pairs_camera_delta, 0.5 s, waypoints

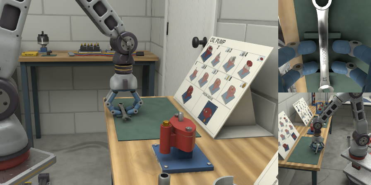R -55 76 1019, -1 96 27, 98 -3 18, 22, tips 19 -19 131, 18 19 131, -18 18 130, -18 -19 130. Camera 343, 2 -96 -26

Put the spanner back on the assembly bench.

position x=+0 y=+0 z=+0 rotation rx=-0.1 ry=+0.1 rz=+0.0 grip=-13 thumb thumb_x=+0 thumb_y=+7 thumb_z=+0 index index_x=+0 index_y=-7 index_z=+0 middle middle_x=+0 middle_y=-7 middle_z=+0 ring ring_x=+0 ring_y=+7 ring_z=+0
